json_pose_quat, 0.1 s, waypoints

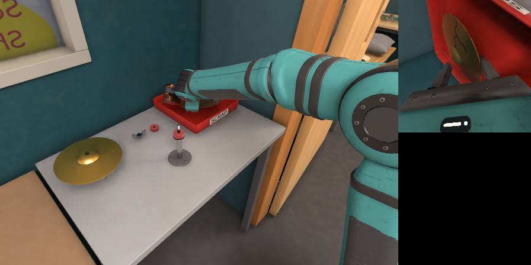R 707 -493 63, 27 -67 -70, -26 64 -72, 64. Camera 329 241 587, 33 -69 -64, -89 -45 2
{"arm": {"position": [0.707, -0.493, 0.063], "rotation": [0.073, -0.177, 0.904, -0.383], "gripper": 0.064}}

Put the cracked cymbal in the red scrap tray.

{"arm": {"position": [0.704, -0.483, 0.044], "rotation": [0.063, -0.181, 0.930, -0.313], "gripper": 0.065}}
